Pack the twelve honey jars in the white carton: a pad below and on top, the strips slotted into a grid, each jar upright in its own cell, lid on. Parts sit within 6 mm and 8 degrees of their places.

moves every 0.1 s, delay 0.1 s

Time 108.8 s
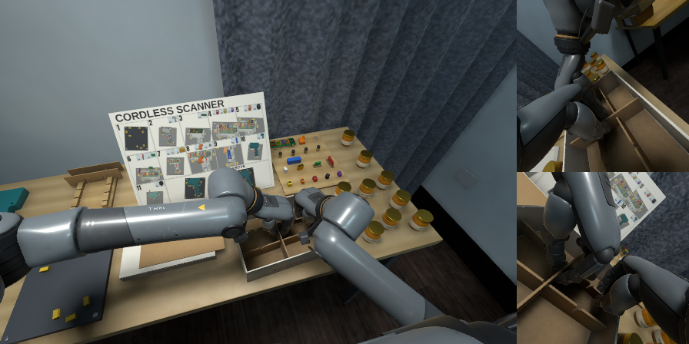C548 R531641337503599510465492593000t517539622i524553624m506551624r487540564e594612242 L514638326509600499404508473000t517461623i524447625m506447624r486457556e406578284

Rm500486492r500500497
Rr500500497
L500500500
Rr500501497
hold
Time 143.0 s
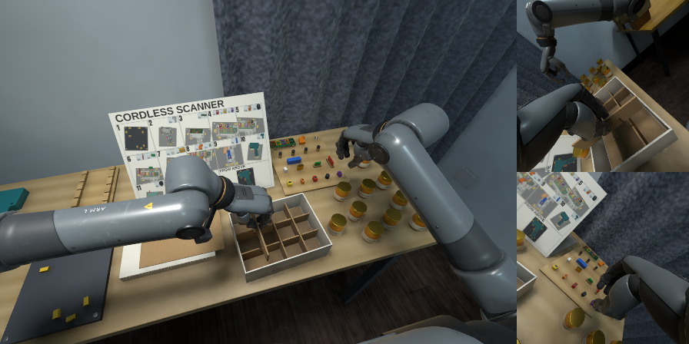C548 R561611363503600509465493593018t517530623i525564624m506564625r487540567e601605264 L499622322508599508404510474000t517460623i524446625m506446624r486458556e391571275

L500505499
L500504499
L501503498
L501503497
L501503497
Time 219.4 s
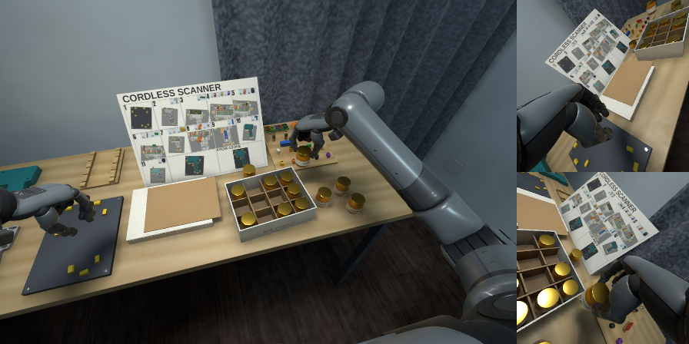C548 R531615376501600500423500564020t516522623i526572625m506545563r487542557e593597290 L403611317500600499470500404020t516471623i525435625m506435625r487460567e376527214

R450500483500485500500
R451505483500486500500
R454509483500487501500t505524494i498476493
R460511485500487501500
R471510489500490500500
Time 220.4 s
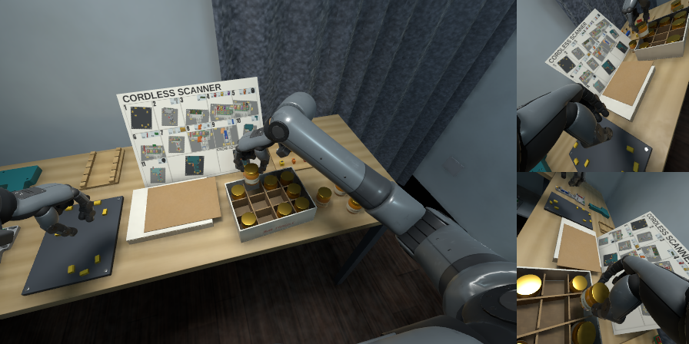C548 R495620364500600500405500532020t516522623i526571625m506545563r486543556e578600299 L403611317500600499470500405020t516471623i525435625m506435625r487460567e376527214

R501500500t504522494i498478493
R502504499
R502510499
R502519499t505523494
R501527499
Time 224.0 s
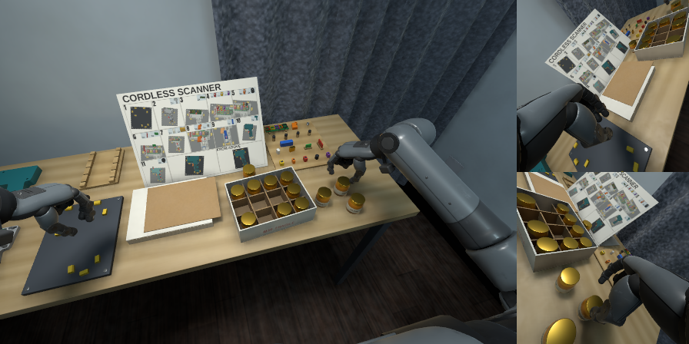C548 R564631367500600500426500568029t517515623i526578625m506544574r487540567e606598268 L403611317500600500470500405020t516471623i525435625m506435625r487460567e376527214

hold
hold
hold
hold
R500503501t500497500i500502500
R499507503
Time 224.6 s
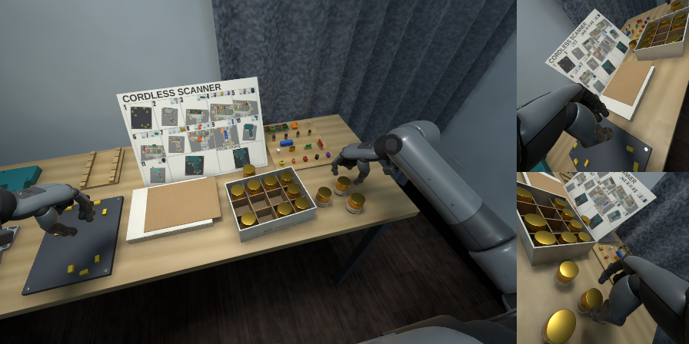C548 R566632367500600500428500569029t517515623i526578625m506544574r487540567e606598268 L403611317500600500470500405020t516471623i525435625m506435625r487460567e376527214

R499512503
R500514503
R500513502
R500509500
R500504500
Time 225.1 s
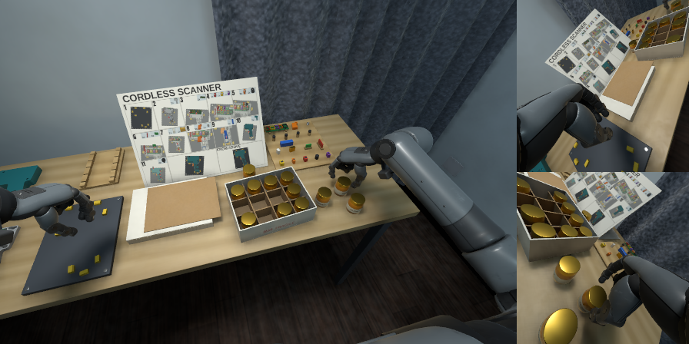C548 R566639369500600500428500569032t517512623i527580625m506544574r487540567e605599268 L403611317500600499470500405020t516471623i525435625m506435625r487460567e376527214

hold
hold
R500500500t500504500i500498500
R500501500t500509500i499492500
Rt500502500i500497500
Rt501508499i500494499m500500499r500500499
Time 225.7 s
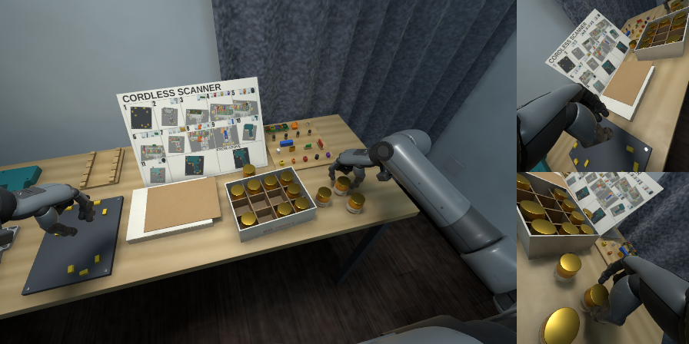C548 R566640369500600500428500569025t516517623i526574625m506544574r487540567e605599268 L403611317500600500470500405020t516471623i525435625m506435625r487460567e376527214

Rt502517497i499486497m500500497r500500497
R500499500t503530493i498473492
R500493500t503528492i498473491m500500497r500500497
R500484499t504529491i498472490m500500497r500500497
R497470499500499501500t505529491m500500497r500500497
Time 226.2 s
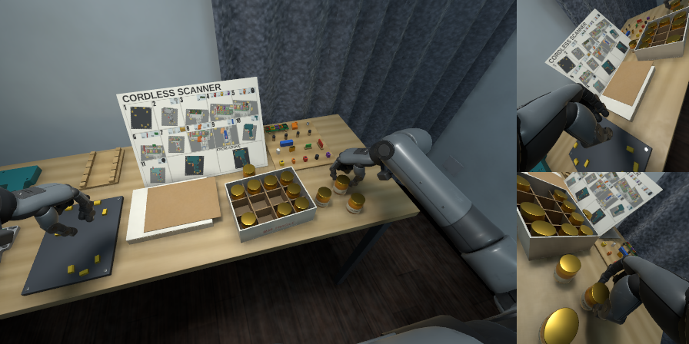C548 R566638368500600500428500569019t514522623i526571624m506544571r487540563e605599268 L403611317500600499470500405020t516471623i525435625m506435625r487460567e376527214

R493460497500498501500i498471490m500500497r500500497
R483459492500495500500t507529491m500500497r500500497
R473465487500493500500e500496507
R463475482500492500500t508528492i498473491m500500497r500501498
R456484478499491500500t508526493i498474492
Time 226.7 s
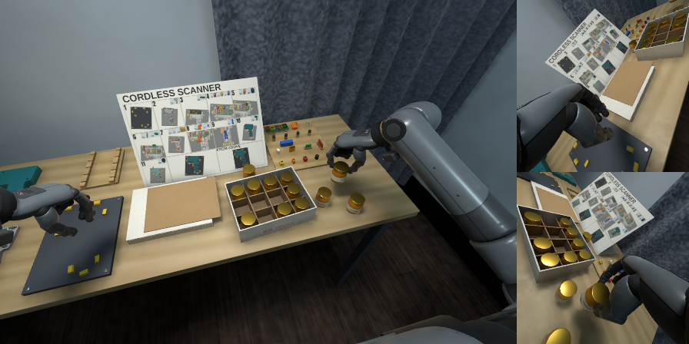C548 R554618363500600500421500561019t514522623i526571624m506544566r487540558e607596271 L403611317500600499470500405020t516471623i525435625m506435625r487460567e376527214

R453491477499491500500t507525493i498476492m500501498r500501499
R452495476500491500500t506524494m500501498r500501499
R452499476500491500500t506523494i498478493r500501499
R452500476500491501500t506522495r500501499
R452502476500491501500t505522495i498479494r500501499
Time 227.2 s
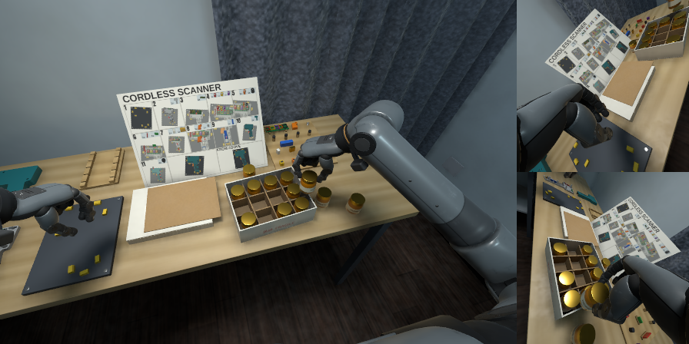C548 R531616351501600500413501548020t516522623i526571625m506545563r487542557e604597275 L403611317500600499470500404020t516471623i525435625m506435625r487460567e376527214

R452504476500491500500
R455507478500491500500
R459508480500492501500
R470508485500495501500
R482506490500497500500
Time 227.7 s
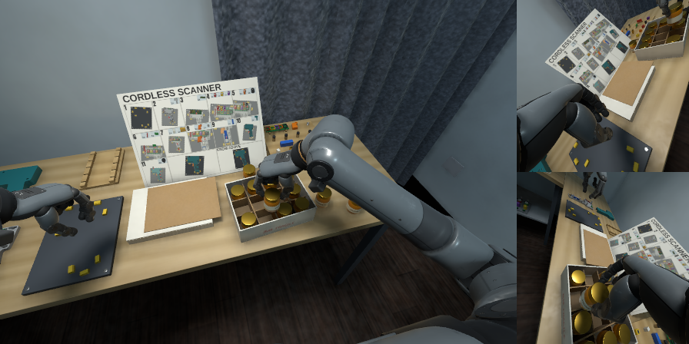C548 R506619339500600500406500534020t516522623i526572625m506545563r486543556e596601282 L403611317500600499470500404020t516471623i525435625m506435625r487460567e376527214

R492503495499498500500
hold
R501500500500500501500
hold
hold
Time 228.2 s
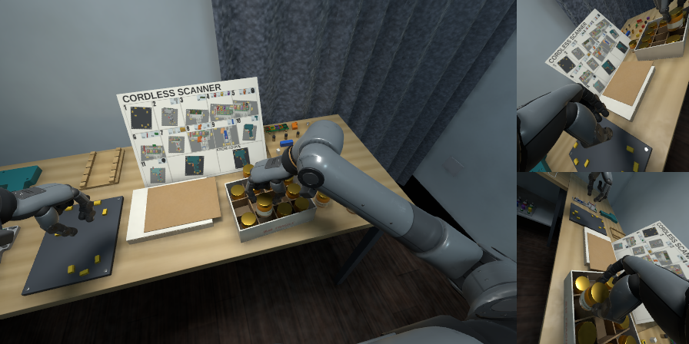C548 R503620338500600500405500532020t516522623i526572625m506545563r486543556e595602282 L403611317500600499470500405020t516471623i525435625m506435625r487460567e376527214

R502504500
R503511501
R502520500
R501526500
R501529499
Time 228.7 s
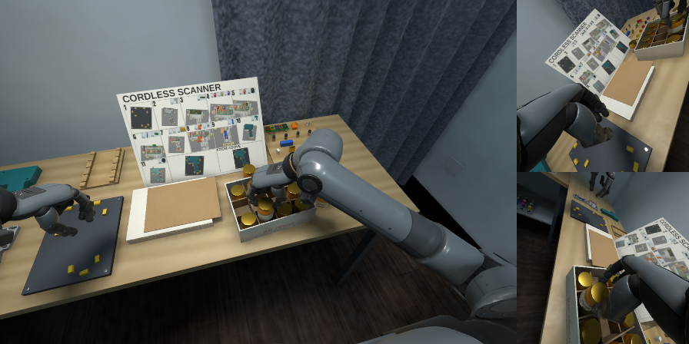C548 R504627338500600500405500532020t516522623i526572625m506545563r486543556e595603280 L403611317500600499470500405020t516471623i525435625m506435625r487460567e376527214

R501528499
R500520500
R500510500
R501505499t506522494
R501505499
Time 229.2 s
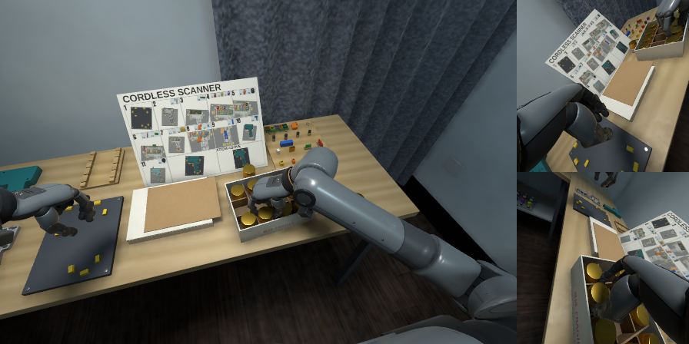C548 R504636338499600500405499532020t516521623i526571625m506545563r486543556e595605276 L403611317500600500470500405020t516471623i525435625m506435625r487460567e376527214

hold
Rt505524494i498477493
R501506500t503518496i498483495
R501507500t501506499i499494499
R501508499t500499500i500501500
Rt500499500i500502500
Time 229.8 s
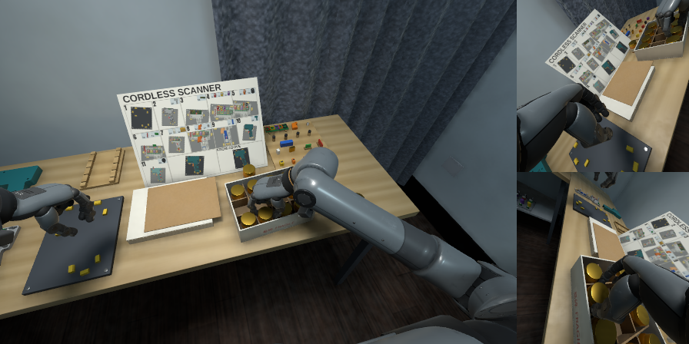C548 R504637338498600501405498532021t517520623i526571624m506545563r486543556e595605277 L403611317500600500470500405020t516471623i525435625m506435625r487460567e376527215

R501507500499500498500t501499500i500503500
R501502500t501498500i500503500
R502495500t501494500i500506501m500500502r500499502e499501500
R503481501i501507501m500500506r500499505
R507469501500502500500t500497500i500504501m500498507r500497506
